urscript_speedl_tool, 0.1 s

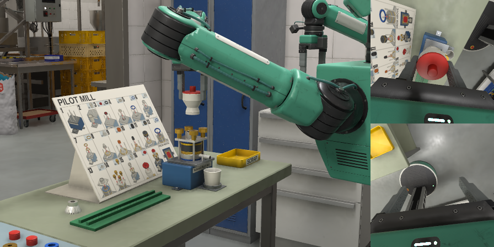R 441 136 1861, 0 100 0, 69 0 72, 110. L 21 188 1559, 1 100 -1, 89 -1 -45, 59. Camera 440, 0 17 99, 100 0 0

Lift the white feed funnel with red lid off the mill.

speedl(in_tool([0.001, -0.001, 0.000, 0.00, 0.00, 0.00]), a=5) # right
rq_move(0) # right
speedl(in_tool([0.147, -0.084, 0.158, 0.01, 0.03, 1.01]), a=5) # left
rq_move(141) # left
